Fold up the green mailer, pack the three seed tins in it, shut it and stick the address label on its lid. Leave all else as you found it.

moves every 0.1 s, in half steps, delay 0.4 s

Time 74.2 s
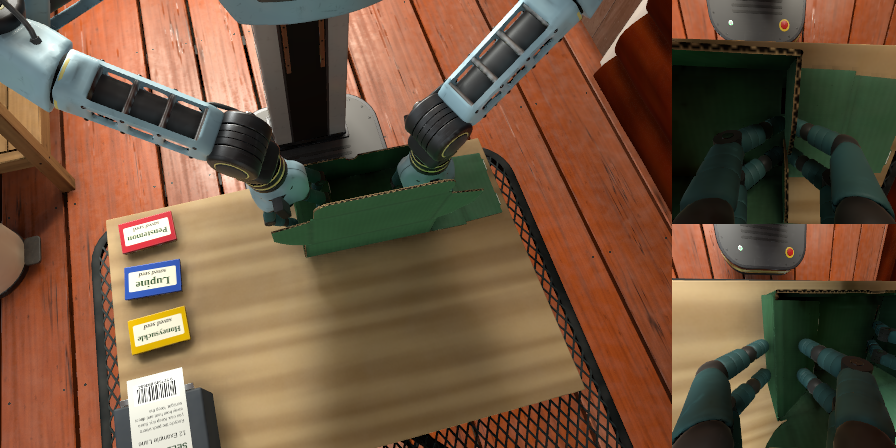C566 R491690341526596506594473520030t519477631i519523631m481523631r481477631e407607358 L540699351503600504597496524000t517509628i519495628m481493627r481507628e583598389

L500508504503500501500
Ri500499499r500502499
Rt500502500
Ri500499499
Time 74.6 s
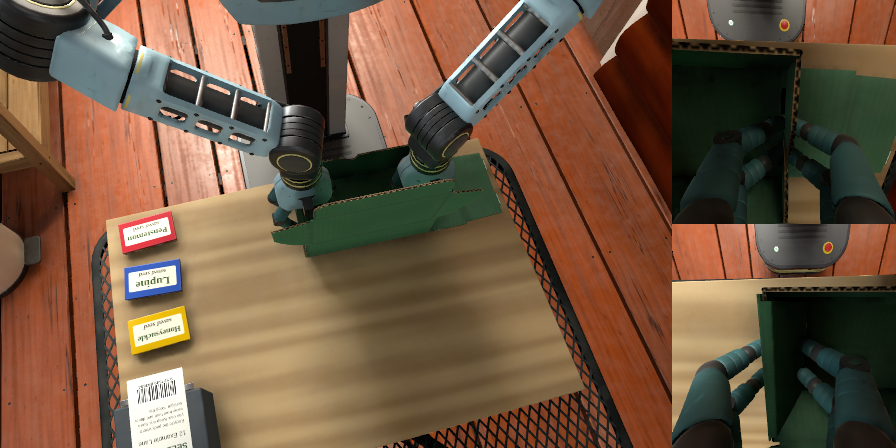C566 R491695341498600500598502521030t519476631i519523632m481523632r481476631e426602353 L540699351503600504597496524000t517509628i519495628m481493627r481507628e583598389

Rt500507499i500491498m500491498r500508498
R498504501501500502500t500517494i500475491m500474490r500525491
R496506502500500504500t500527487i500462480m500462479r500538480
R496508502498500505500t500528485i500465478m500464477r500540475
R498508501498500505500i500472482m500471481r500537476
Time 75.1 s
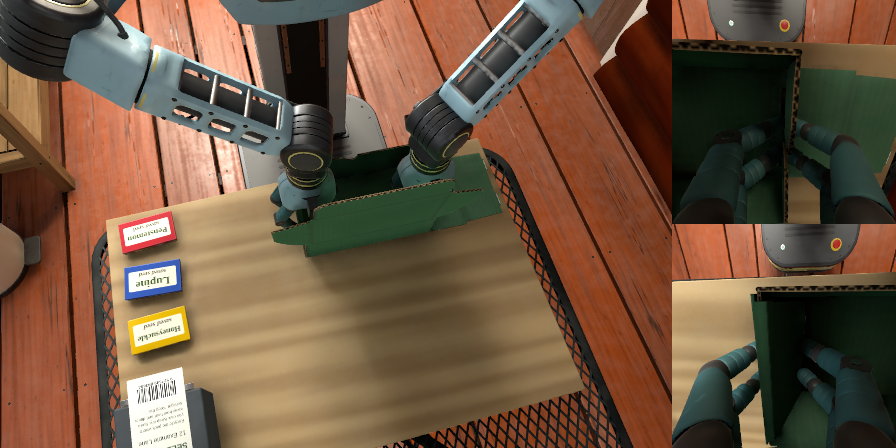C566 R492696341495600499598505521030t519477632i519523631m481523632r481477631e430601353 L540699351503600504597496524000t517509628i519495628m481493627r481507628e583598390

R498508501499500507500t500522489i500476485m500475484r500534478
R497510499499500507500
R495512498498500508500
R493514499498500508500
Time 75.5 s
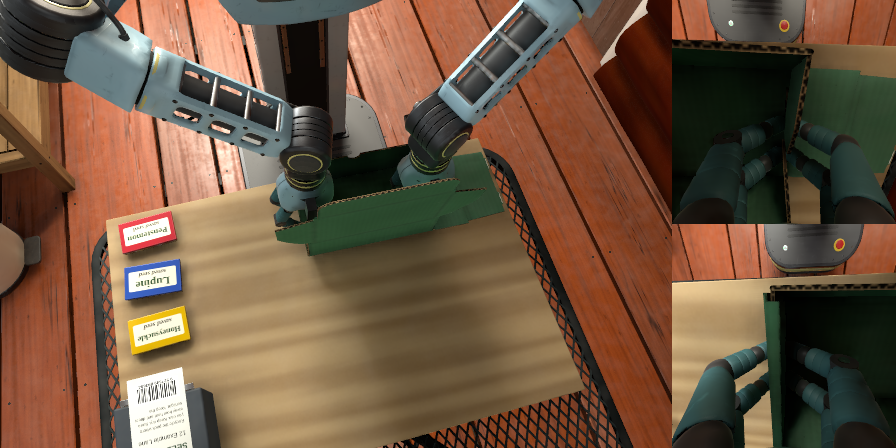C566 R490697341493600499597507521002t519487628i519506626m481506626r481487628e430602353 L540699351503600504597496524000t517509628i519495628m481494627r481507628e583598390

hold
hold
Ri500473482m500472481
hold
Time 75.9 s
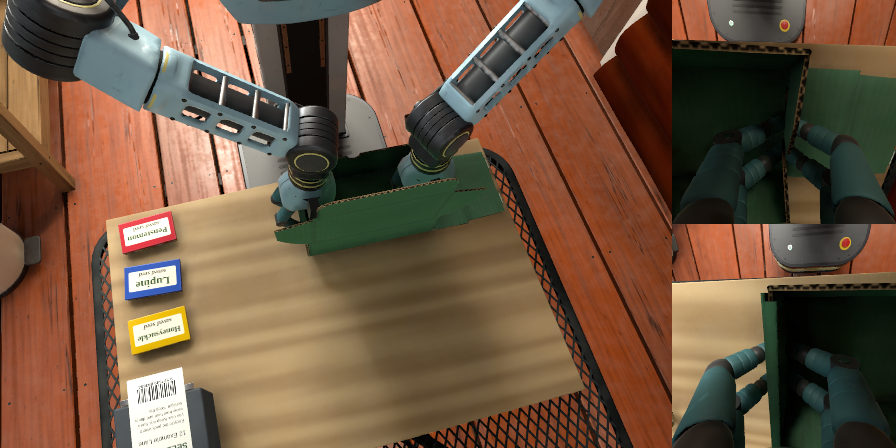C566 R490697341489599498597511521002t519488628i519507626m481506626r481488628e433602353 L540699351503600504597496524000t517509628i519495628m481493627r481507628e583599389

hold
R493512499502500499500t500511495i500485492m500485492r500518491
R493510499503500496500t500501500i500501500m500501500r500501500
R493506499503500494500t500498500i500502500m500502500r500498500
R493504499502500492500t500496500i500503500m500503500r500496500
R496498500502500492500i500502500m500502500
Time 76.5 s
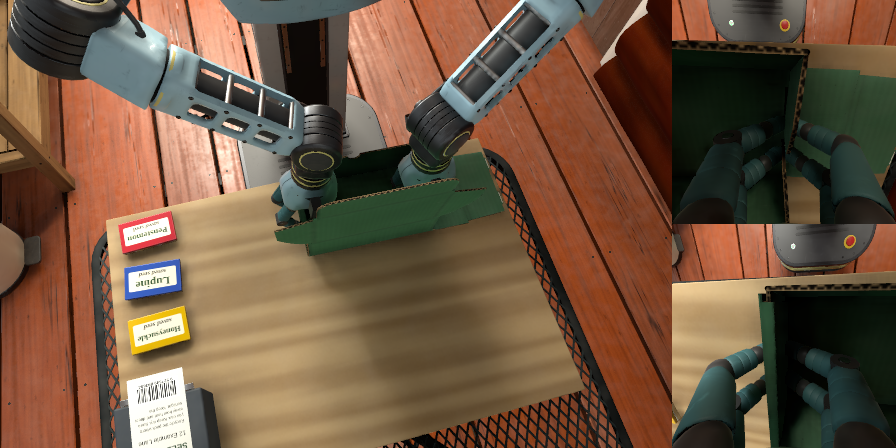C566 R490697341487599497597514521002t519488628i519507626m481506626r481488628e434601353 L540699351503600504597496524000t517509628i519495628m481493627r481507628e583599389

R497488499501500493500t500498500r500498500
R497464499502500490500
R498434501502500490500
R498414501503500489500
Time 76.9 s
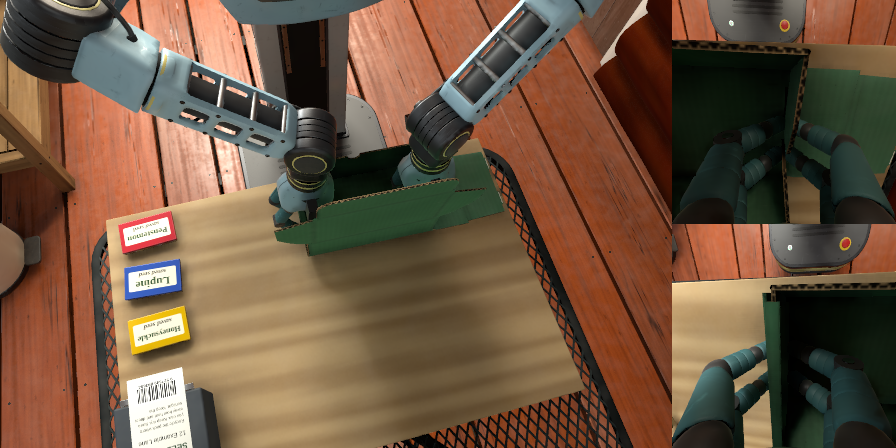C566 R490698341490600499597510521010t519485628i519511627m481511627r481485628e432602353 L540699351503600504597496524000t517509628i519495628m481493627r481507628e583599390

R495410498503500489500
R478436496504500486500i500498499m500498499
R462470493504500486500t500499501i500502501m500503501r500498501
R465502494503500489500t500497502i500507503m500507503r500496502
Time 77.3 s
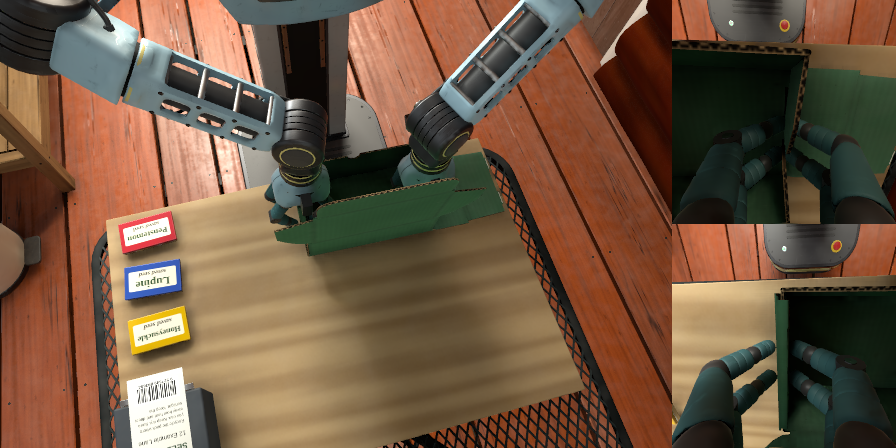C566 R490691341496600499598504521012t519484628i519512627m481512627r481484628e427600354 L540699351503600504597496524000t517509628i519495628m481493627r481507628e583598390

R478520496t500495502i500509503m500509503r500495502
R490526498i500508503m500507503
R498522501t500497501m500505502r500497501
R500518500i500503501
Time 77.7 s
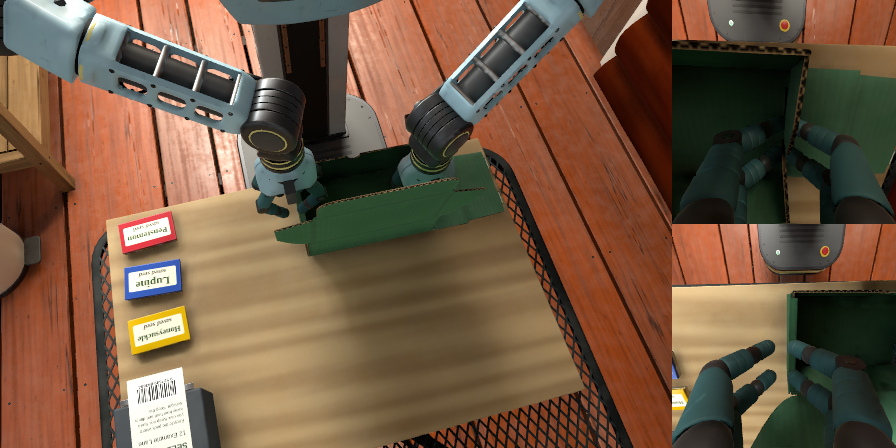C566 R486681340503600501598496521013t519483629i519512627m481513627r481483629e417597358 L540699351503600504597496524000t517509628i519495628m481493627r481507628e583598390

R500520500i500504501m500504501
R498522501
Ri500505502m500506502
Ri500506503m500507503
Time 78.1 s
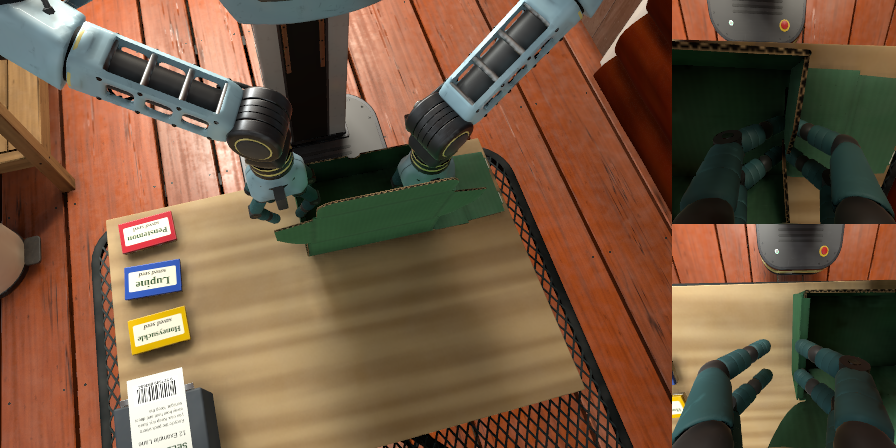C566 R484684340505600501598494521024t519478631i519519630m481519630r481479631e413599358 L540699351503600504597496524000t517509628i519495628m481493627r481507628e583598390

Ri500507503
Ri500507504m500508504
Ri500507504
R498514501t500497500i500512504m500512504r500496500 L499506503t500496498i500504498m500506497r500493497
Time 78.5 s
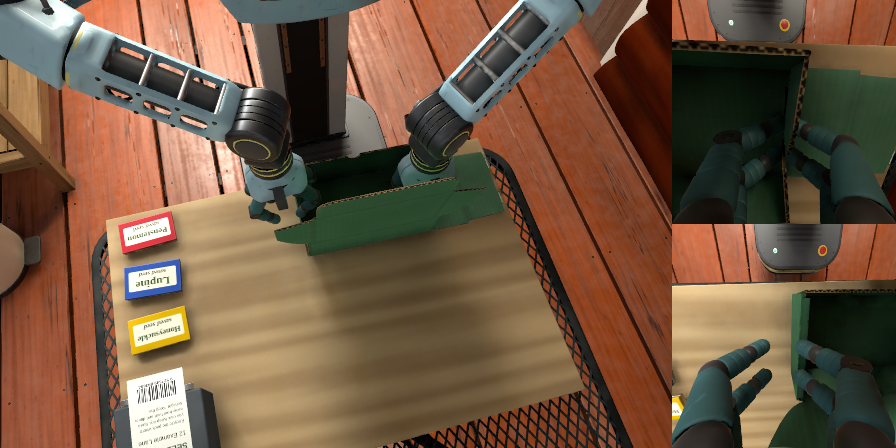C566 R484684340507600501597493521025t519478631i519519629m481519629r481478631e413600358 L540699351503600504597496524000t517509628i519495628m481493627r481507628e583599389

R500506500i500513503m500514503e512490501 Lt500499500i500501500m500499500r500499500
R500492500t500497500i500514503m500515503 L499504503t500502500i500498500m500498500r500502500
R503476501i500514503m500515503 L501502502t500504500i500496500m500496500r500504500
R515468515496476505500 L505484504501502502500t500509501i500488501m500490502r500510501
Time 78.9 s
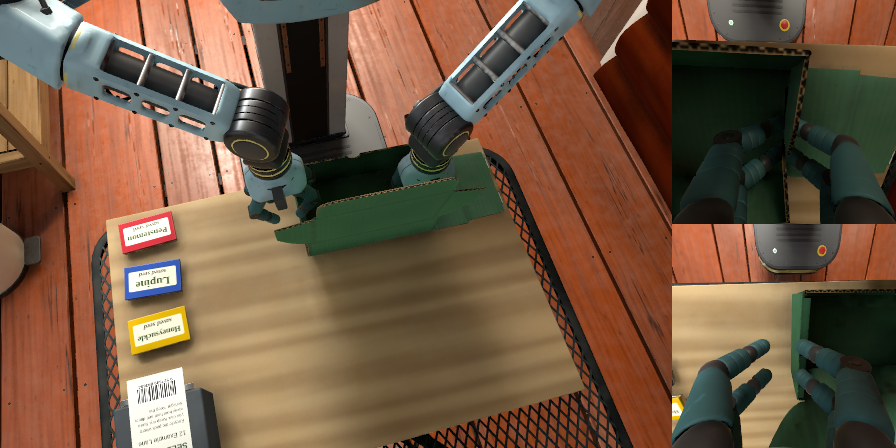C566 R484684340507600502597493521025t519478631i519520630m481519630r481478631e413600358 L540699351503600504597496524000t517509628i519495628m481493627r481507628e583599389

R533472537491436505500i500499499m500499499 L508452507497502504500t501511502i500484502m500486503r500515503
R552482559488396507500i500493498m500493498 L509420509495504503500t501507502i500487502m500487503r500513503
R562490569484376508500m500492498 L510404510493504504500t501504502i500493502m500493502r500507502
R565496572484368508500i500495499 L531414515491504514500
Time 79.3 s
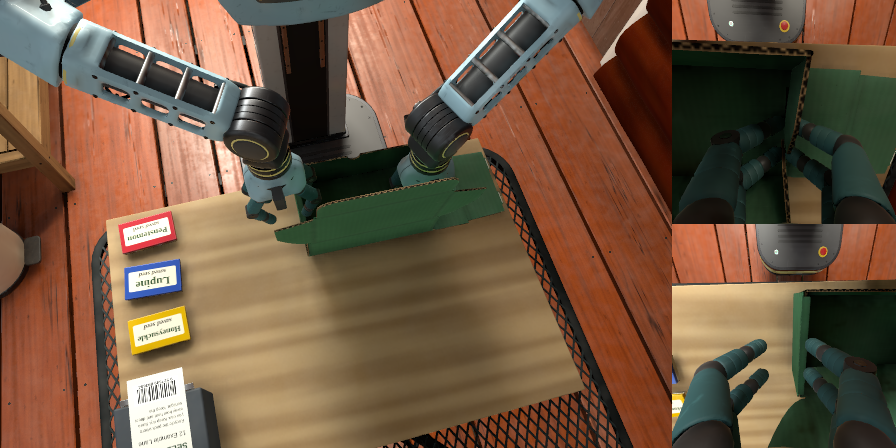C566 R484682339506600502597494522041t519475631i519532633m481532633r481475631e413598359 L540699351503600504597496524004t517513628i519492628m481491627r481509627e583599390

R563500571484366508500 L559438525490502532500m500499501e621530603
R557510569485366510500 L586470538489502551500e659594637
R552520568485366510500 L601502548486500559500e660646664
R539522556487390509500 L606526554486500562500e623664675
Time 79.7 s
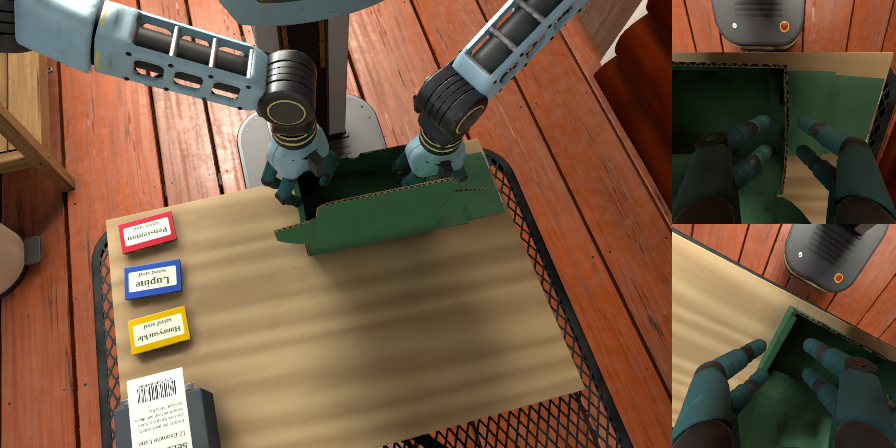C566 R492679348502600496570501571037t519474631i519527631m481528631r481474631e419596358 L541687352501600501598499522027t518522630i519478630m481478630r481522630e588593396

R522516536493432504500 L609538555487500561500e579646678
R507508517496470502500 L591534547490498549500e539602640
R498502505 L554522530493498529500
hold
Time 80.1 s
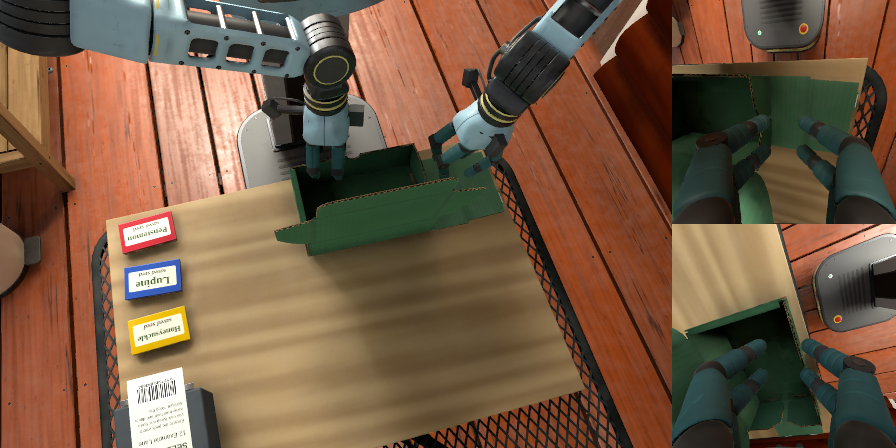C566 R502680359502599489499512599035t519474631i519526631m481526631r481474631e430596356 L554682357473596494594528520028t518522631i519478631m481478631r481522631e610604416

hold
hold
R498500501
hold
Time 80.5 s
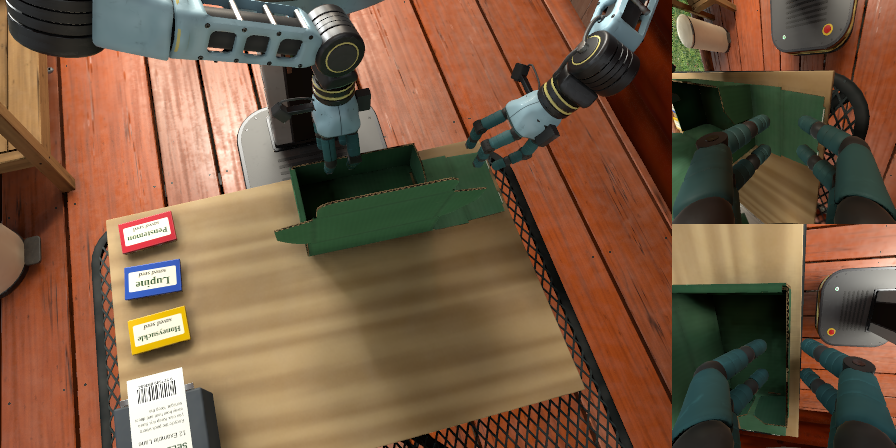C566 R504682362503599486478514597035t519474631i519526631m481526631r481474631e434596355 L567687364449585488583552518028t518522631i519478631m481478631r481522631e620624440

hold
R496500500
R494500501
R494500501
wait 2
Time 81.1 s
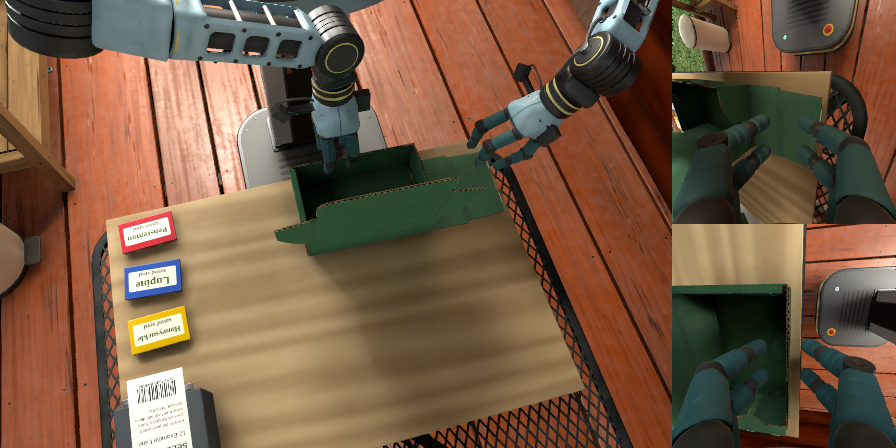C566 R504682362503599486479514597035t519474631i519526631m481526631r481474631e434596355 L568687364449585488583553518028t518522631i519478631m481478631r481522631e620624441

R498512501t500502500i500497500m500498500r500502500 L505502504500500504500
R497526499502500499500t500505500i500495500m500495500r500505500 L511506508498500508500
R497536499i500495500m500495500 L516510509497500511500
R497540499t500505500i500495500m500495500r500505500e512514493 L516510509497500511500
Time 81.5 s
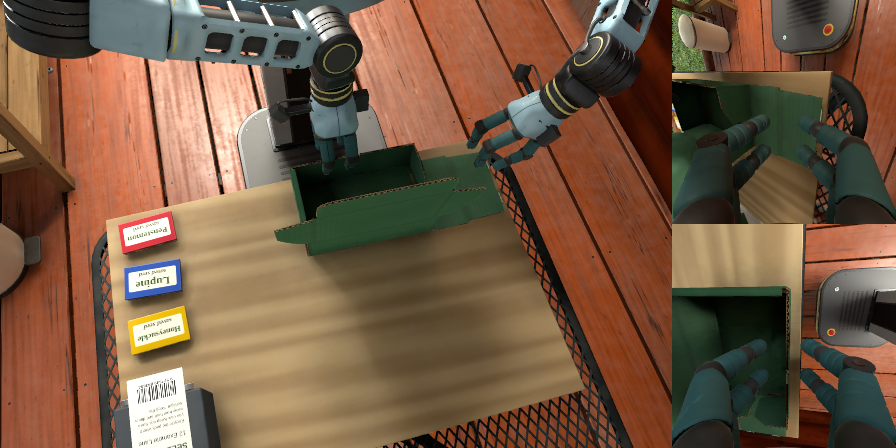C566 R503682362503599486479514597035t519474631i519526631m481526631r481474631e433596355 L568687364449585488583553518028t518522631i519478631m481478631r481522631e620624441

R496540502t500505500i500495500m500495500r500505500 L516510509498502513500
R498538501t500505500i500495500m500495500r500505500 L515510510498502513500
R498526501t500505500i500495500m500495500r500505500 L515510510498500513500
R498514501t500505500i500495500m500495500r500505500 L515510510498500510500
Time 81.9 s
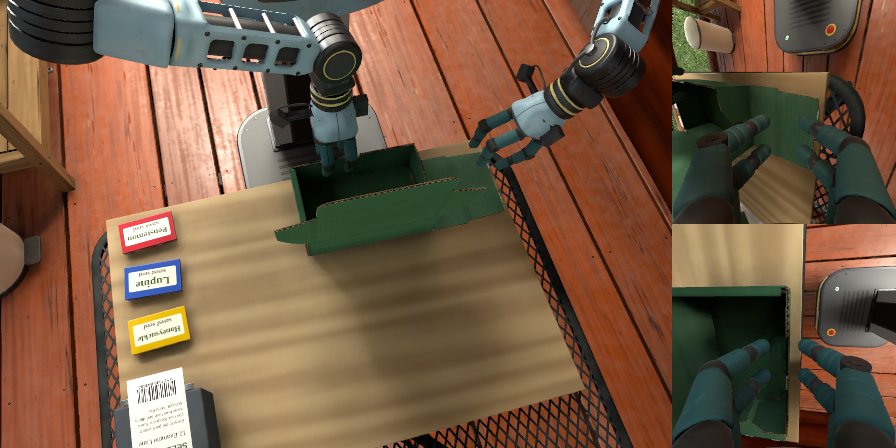C566 R503685361503599487479513597027t519478631i519522631m481523631r481478631e434598354 L569688365446583488581556518028t518522631i519478631m481478631r481522631e621625443

Rt500505500i500495500m500495500r500505500 L515510510498500510500
R496502502t500505500i500495500m500495500r500505500 L516510509497500511500
Rt500505500i500495500m500495500r500505500 L516510509498500513500
R497498499503502501500t500505500i500495500m500495500r500505500 L516510509499500512500
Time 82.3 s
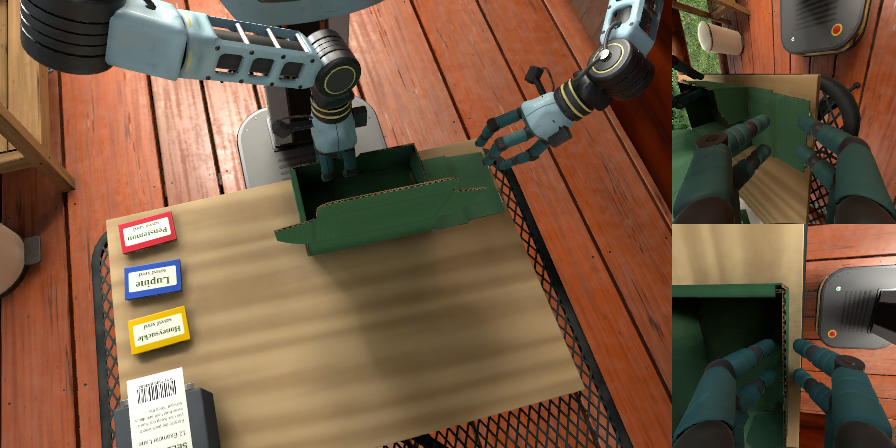C566 R503692361503599487479513597016t519484631i519516631m481517631r481483631e436600353 L572690366439579487577562516028t518522631i519478631m481478631r481522631e621627446

R501484493513502502500t500505500i500495500m500495500r500505500 L511508503510500515500
R501470486523500506500t500502500i500499500m500495500r500505500 L506504494521500518500
R503460480533500507500t500505498i500492497m500493497r500506498 L501500488528500519500
R503456476538500507500t500515491i500476486m500477486r500521487 L500498487533498519500
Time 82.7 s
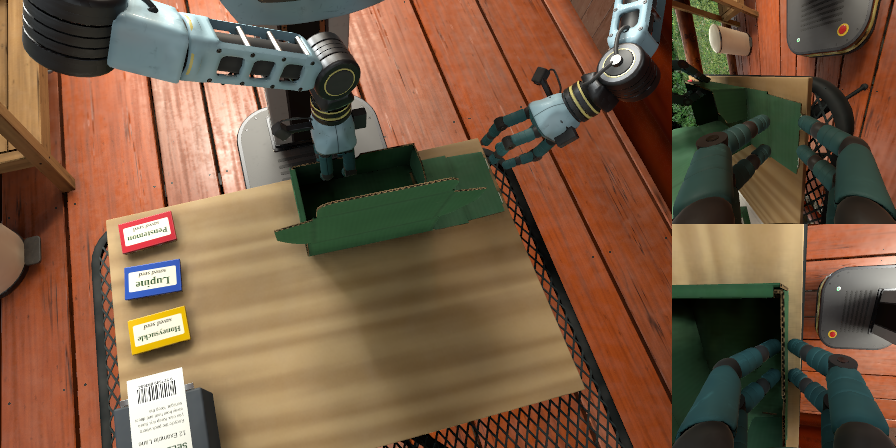C566 R503692361503599487479513597004t519490631i519511631m481511631r481489631e437600353 L575692368434574486573567516028t518522631i519478631m481478631r481522631e620628448

R505458475539500509500t500524484i500464473m500465474r500533475 L498494488534498516500
R504458473538500507500t500526482i500461469m500463470r500537470 L499492489534498513500
R506466477532500505500i500462470r500536471 L496492493528500510500
R504474482525500505500m500464471 L495498496523500508500
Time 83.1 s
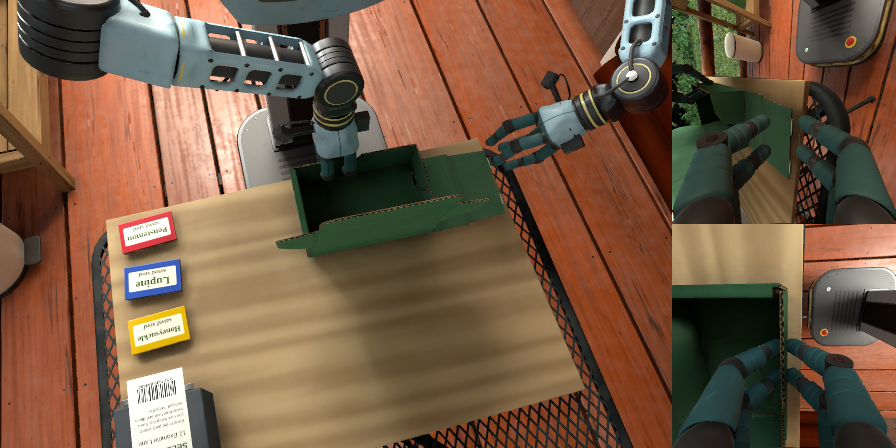C566 R504689360500600498479502598000t519493631i519509632m481509632r481493631e434602353 L577693367427568493566572522028t518522631i519478631m481478631r481522631e621628443

R502484490 L496504500
L496510505506498503500
hold
L496504505
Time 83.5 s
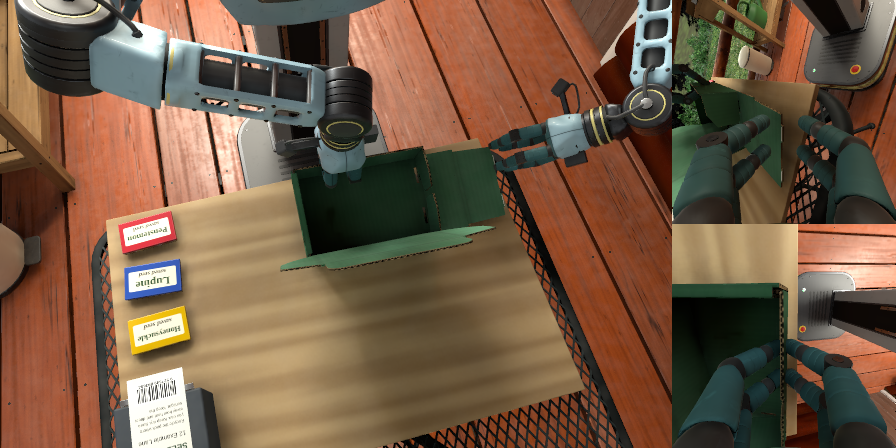C566 R504682356496598520480479596000t519495630i519507631m481506630r481494630e433606351 L577692366422562505559572537028t518522631i519478631m481478631r481522631e620627434

hold
hold
hold
L487498493
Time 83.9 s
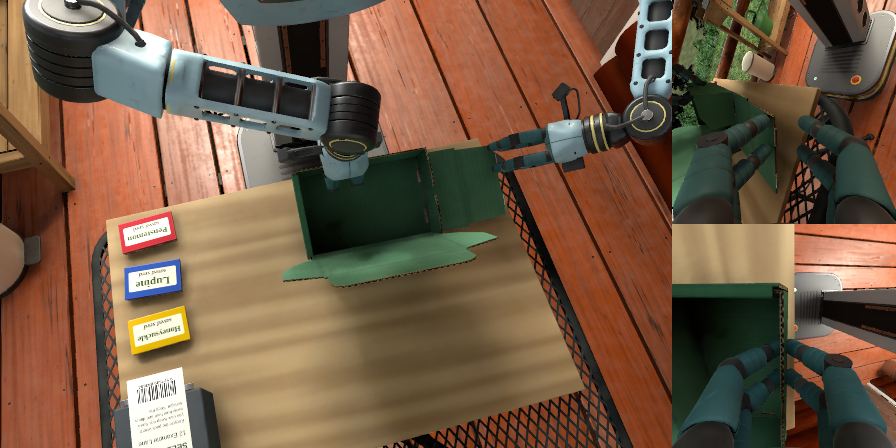C566 R505680354494596526480473594000t519495630i519507631m481506630r481494630e434607351 L576693366420559508557571541028t518522631i519478631m481478631r481522631e619627431

L474498485
L456500481
R496502502497500499500 L446498484497500499500
R494510510489500497500 L457496491488498499500
R493522522477500494500 L475492500477498499500
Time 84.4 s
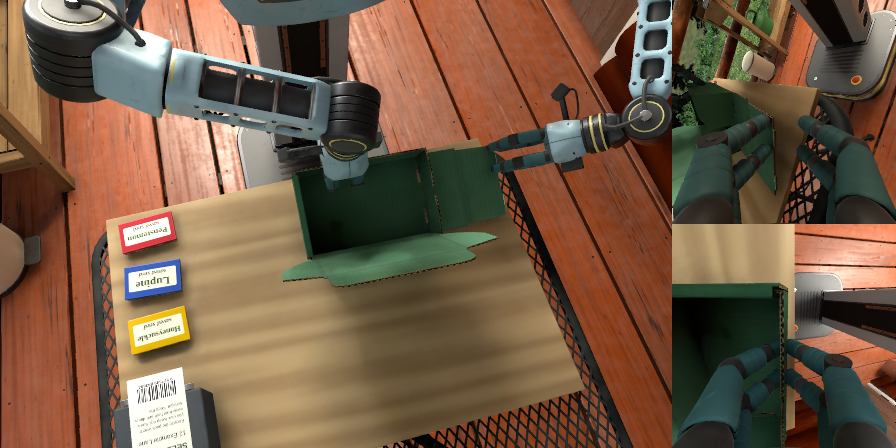C566 R505680354494596526480473594000t519495630i519507631m481506630r481494630e434607351 L575693366420559508557571542028t518522631i519478631m481478631r481522631e619627431

R493530529468500492500 L489496506467498497500
R492534532464500492500 L495500512463498499500
R493538529463500490500 L498506513463498499500
R491538525464500492500e515470510 L498506513464498501500
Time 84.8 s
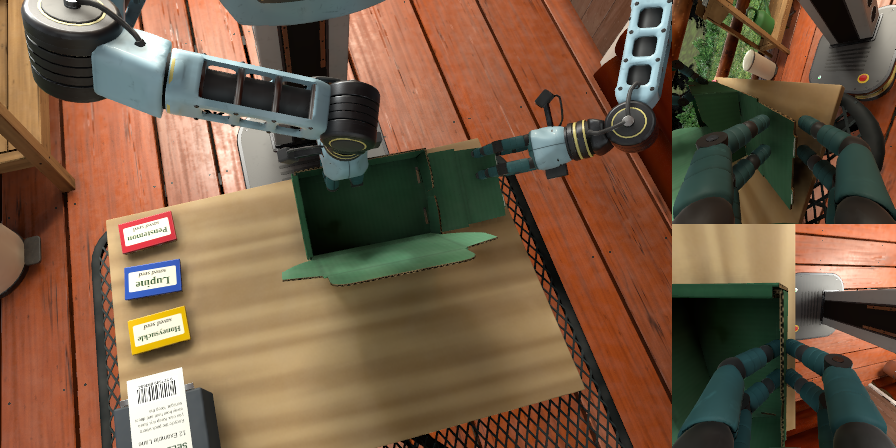C566 R505681354495597525480475595000t519495630i519507631m481506630r481494630e434607351 L568693363420560507557571540028t518522631i519478631m481478631r481522631e619627428

R493536522468500492500e521474509 L497504511467498502500
R494530519474500494500 L496502509471500502500
R495522512482498496500 L497500506482500500500
R497516506 L496494505491500500500
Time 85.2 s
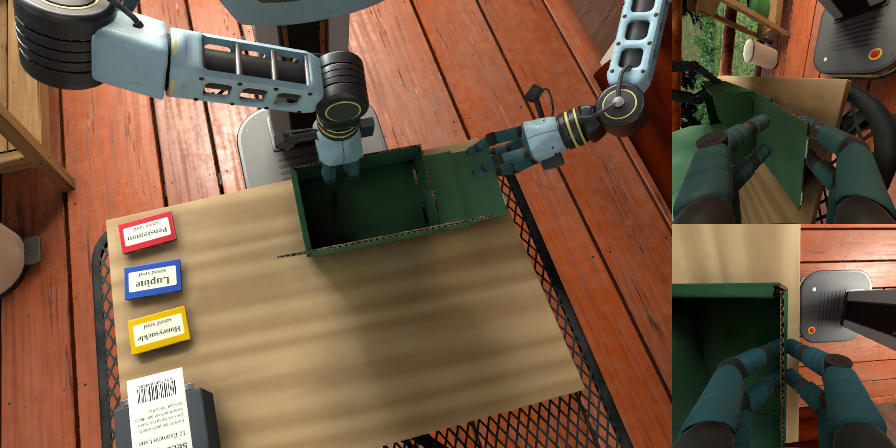C566 R504686359499600505479495598000t519495630i519507631m481506630r481494630e433603352 L567693364420560494557578526028t518522631i519478631m481478631r481522631e620628436

L489482501496500502500
L483468498498500505500t501500500
L481456490497500511500
L482446483496500518500
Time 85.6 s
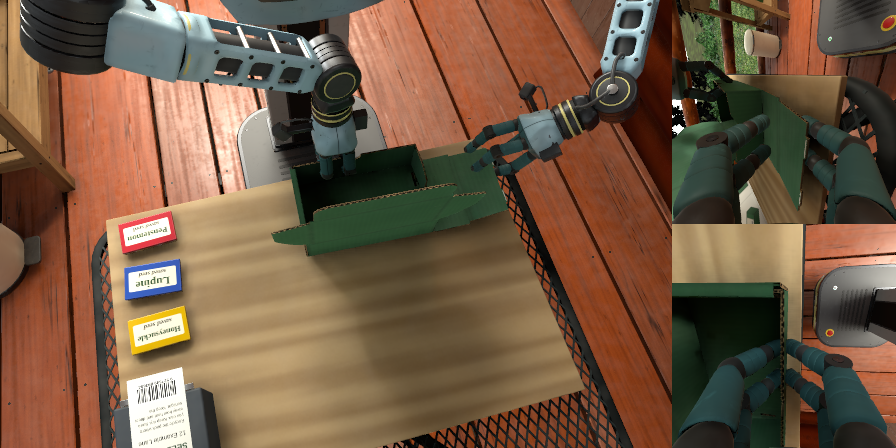C566 R503692361503599489479511597000t519495630i519507631m481506630r481494630e436600353 L567694365420558484556582513029t518522631i519478631m481478631r481522631e621629442

Rt500524484m500464472r500536470 L481442476495500525500
L476442472494500531500
L471444470492500536500t499499500
L463448470489500540500
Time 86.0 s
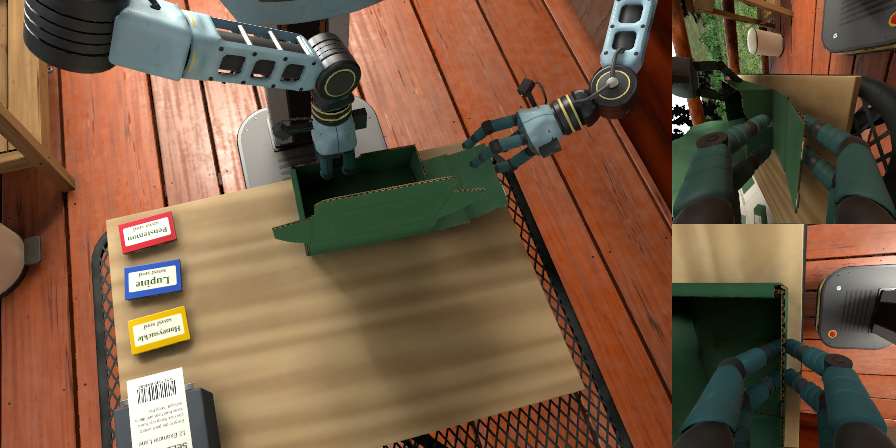C566 R503693361503599487479513597000t519495630i519507631m481506630r481494630e437600353 L565690364419555483554583511029t519523631i519478631m481478631r481523631e621629443

L457454471490498541500
L452460474490498541500
L449468477490498541500
L449476482489498540500t500499500
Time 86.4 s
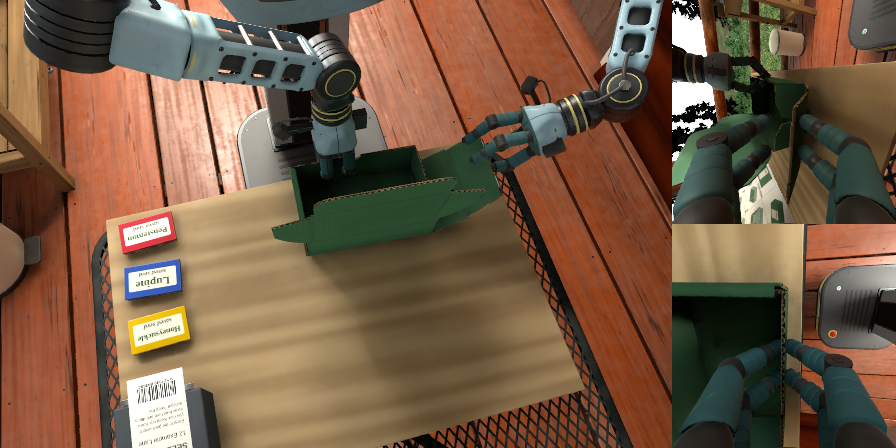C566 R503693361503599487479513597000t519495630i519507631m481506630r481494630e437599353 L561680360411541481540591509029t519523631i519478631m481478631r481523631e621629441

L450482486490500537500
L451486490492500532500t500499500
L465490494496500522500t500499500
hold
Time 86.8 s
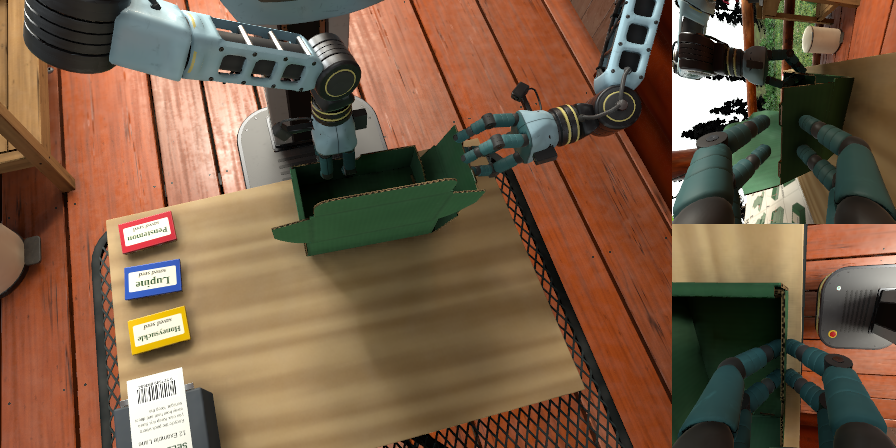C566 R503693361503599487479513597000t519495630i519507631m481506630r481494630e437599353 L554673355404518480517598504029t518523631i519478631m481478631r481523631e620631435

hold
hold
hold
hold
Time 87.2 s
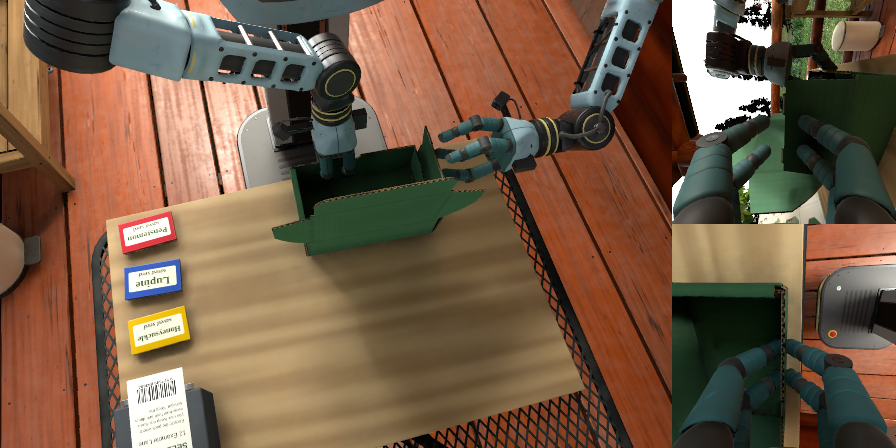C566 R503693361503599487479513597000t519495630i519507631m481506630r481494630e437599354 L546670353402498480498600500028t518522631i519478631m481478631r481523631e619635429

hold
L496498500
Lt500501500
hold
L496498502
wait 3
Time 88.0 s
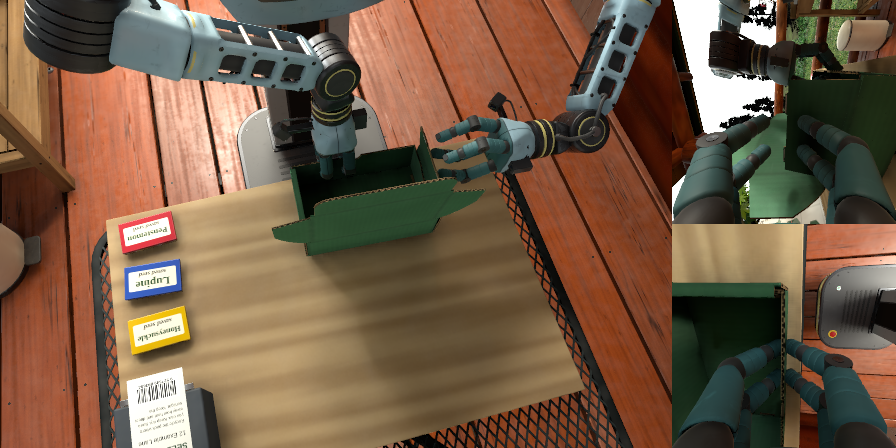C566 R503693361503599487479513597000t519495630i519507631m481506630r481494630e437599353 L545669353402496479496600500028t518522631i519478631m481478631r481523631e619635429

L498526501
L498552501
L501572502
L502574504499500498500
L501564502502500490500e492510477
L498548501504500478500t500501500e498492488
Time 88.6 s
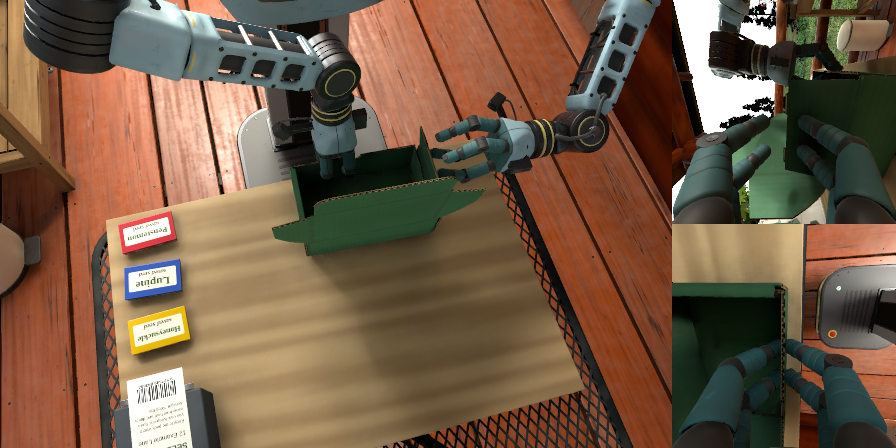C566 R503693361503599487479513597000t519495630i519507631m481506630r481494630e437599353 L545670353402496479496600500028t518522631i519478631m481478631r481523631e618635429

L493524499508500464500
Rt500524485i500462469r500537469 L491506500510500451500
L488494499513500439500
L487490500515500431500
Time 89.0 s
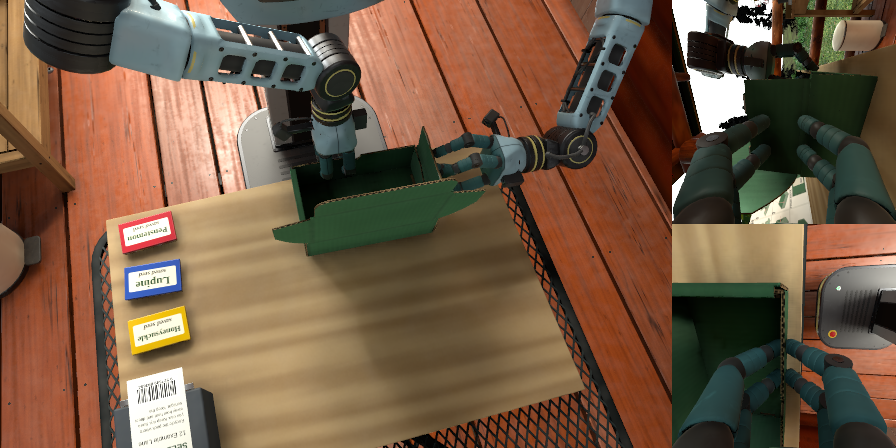C566 R503693361503599487479513597000t519495630i519507631m481506630r481494630e437600354 L546682353402497479497600500027t518521631i519478631m481478631r481523631e617639425

L486490499515500426500
L485492497515500426500e495434482
R498500501 L485496497515498431500e489442472
L485498497513498436500e484448461
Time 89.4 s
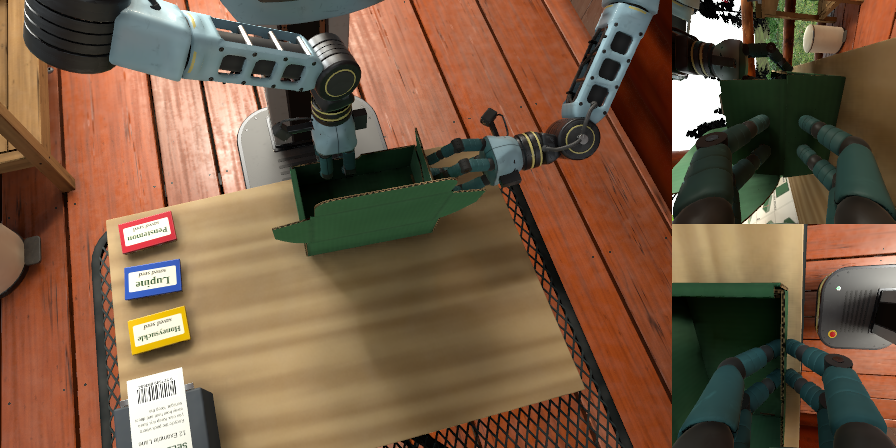C566 R503693361503599487479513597000t519495630i519507631m481506630r481494630e437600354 L545686353405522480522597505030t518523631i519477631m481478631r481523631e618633426

R498498501 L485502497513500439500e478454450
L485504497513500439500e470456439
L482510496512500442500e464454433
L482516496512498446500i500500501m500500501e453448425
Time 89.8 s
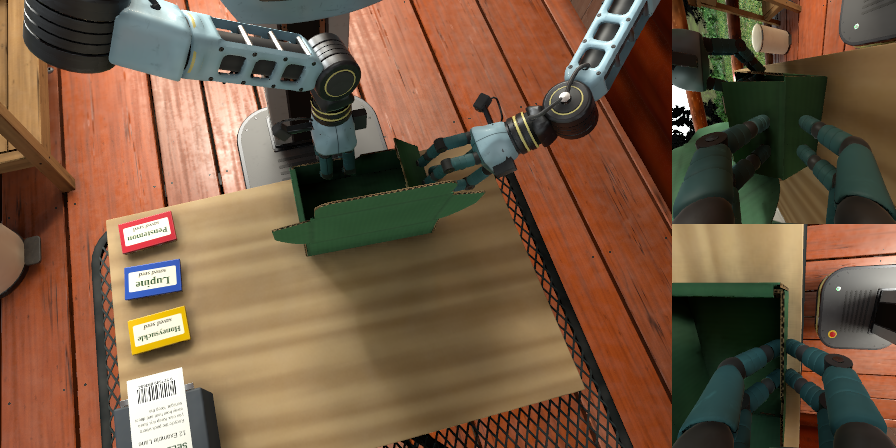C566 R503693361503599488479513597000t519495630i519507631m481506630r481494630e437599353 L544685353422560484559580512029t518523631i519478631m481478631r481523631e618623425

L482518496510500447500e444444421
L483520498512500446500
L483524498512500446500
L486530499512500446500
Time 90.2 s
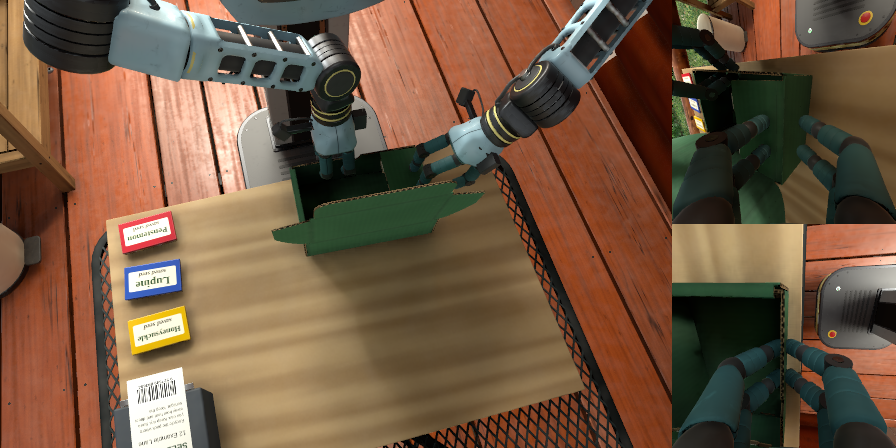C566 R503693361503599488479513597000t519495630i519507631m481506630r481494630e437600354 L542686352446584489582555517029t518523631i519478631m481477631r481523631e614615417

L488538499512500446500
L491536500511500449500
L492526502509500461500i500501499
hold
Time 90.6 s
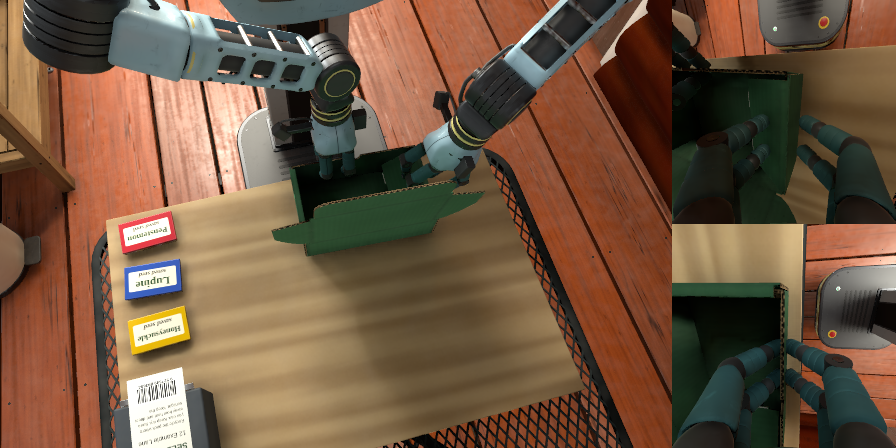C566 R503693361503599488479513597000t519495630i519507631m481506630r481494630e437599353 L540689352473596494594527520030t518523631i519477632m481477631r481523631e604606404

Lm500502499
hold
Li500501500m500502499
hold
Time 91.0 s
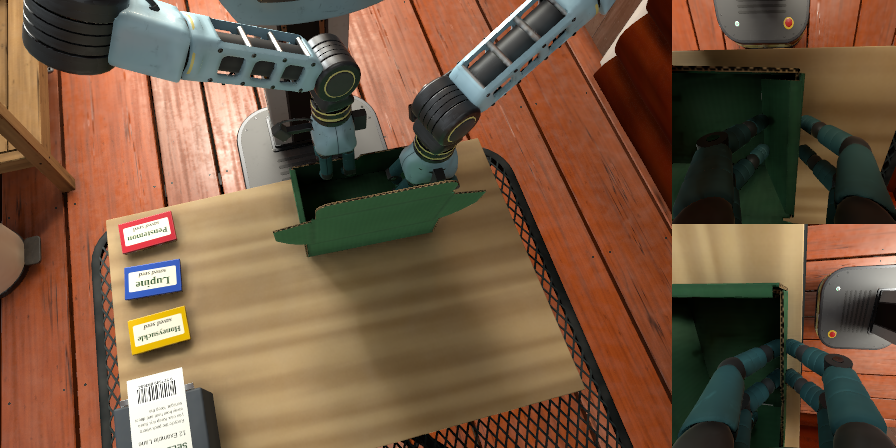C566 R503693361503599488479513597000t519495630i519507631m481506630r481494630e437599353 L539695351502600500598498521030t518523631i519476632m481476632r481523631e590601392

L501502502t500495500i500499500m500501500r500496500
L504504503500500496500
L506508503502500495500t500495500r500496500
L506508503501500493500t500495500r500496500
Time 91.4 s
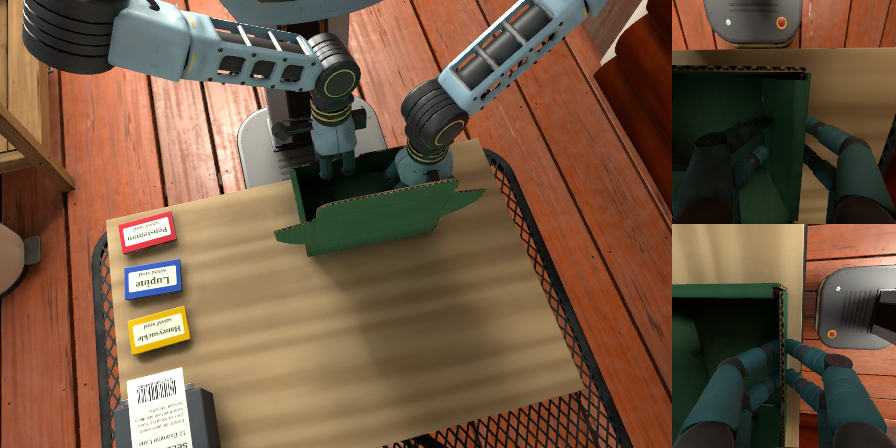C566 R503693361503599488479513597000t519495630i519507631m481506630r481494630e437599353 L539695351505600501598495521030t518523631i519477631m481477631r481523631e588601391

L505510504501500493500t500495500r500496500
L506510503502500492500t500498500m500501500r500496500
L506512503502500492500t500501500m500501500r500496500
L508512502502500492500t500499500i500501500r500501500
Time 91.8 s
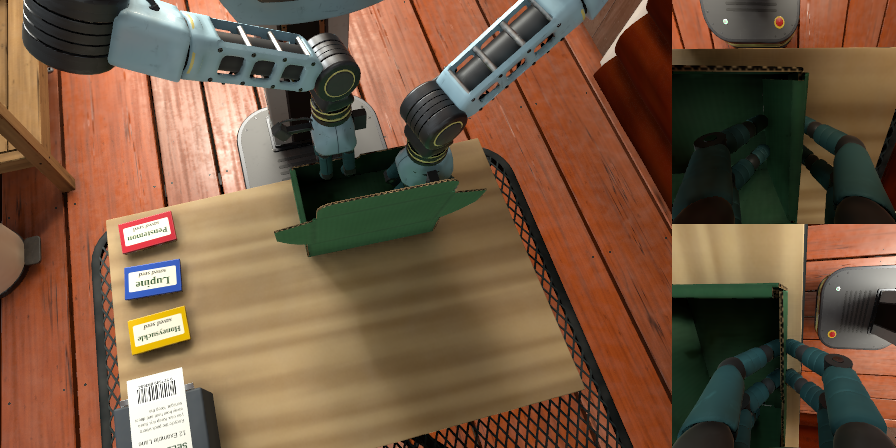C566 R503693361503599488479513597000t519495630i519507631m481506630r481494630e437599353 L539696352507600501598493521026t518518631i519476631m481477631r481519631e587601391

L508512502501500493500t500489496i500518495m500519495r500485494
Lt500478490i500534486m500535485r500470484
Lt500473484i500544476m500545475r500462474
Li500540478m500540477
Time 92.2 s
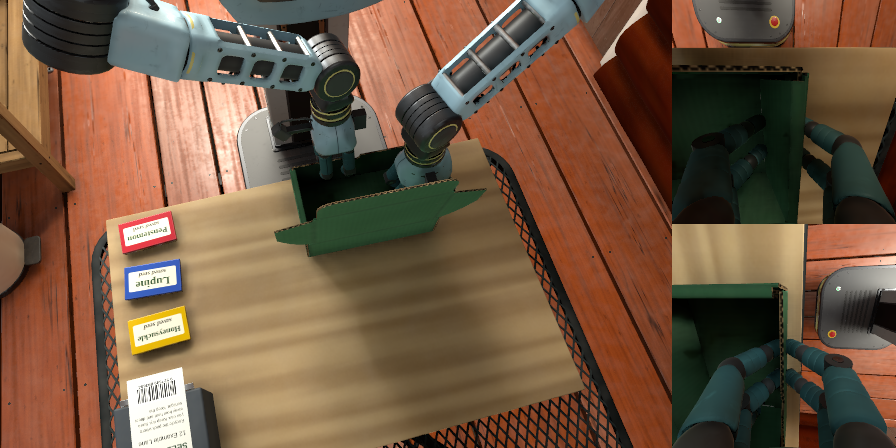C566 R503693361503599488479513597000t519495630i519507630m481506630r481494630e437599353 L540697352511599502597489521026t518516631i519473631m481474631r481515631e586601390

Lt500479488i500528484m500529483r500469478
hold
hold
Lm500530482r500469477
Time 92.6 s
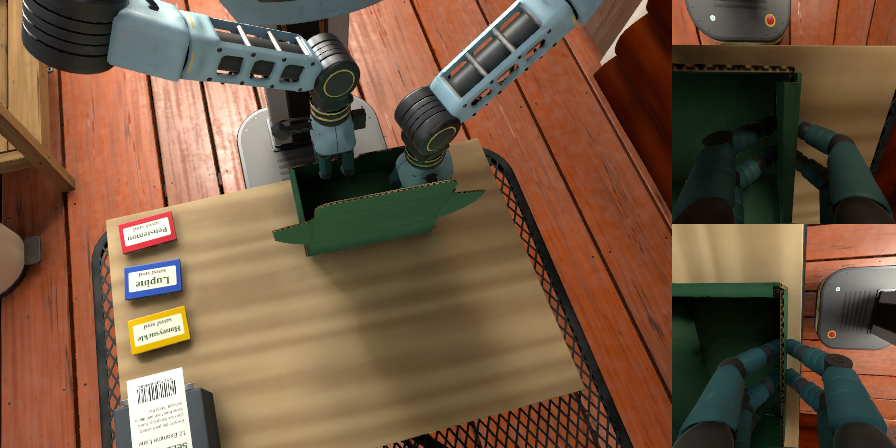C566 R503693361503599488479513597000t519495630i519507631m481506630r481494630e437599353 L541698352513599502597487520002t518506627i519488627m481488628r481506628e585601389

Lt500489494i500516493m500516492r500483490
L499498503499500503500t500501500i500501500m500501500r500501500
L499496503500500504500t500502500i500498500m500498500r500502500
L499494503499500507500t500504500i500496500m500496500r500504500
L498492501499500507500t500509501i500492501m500492501r500509501
L498490501498500508500t500513502i500489502m500490502r500513502
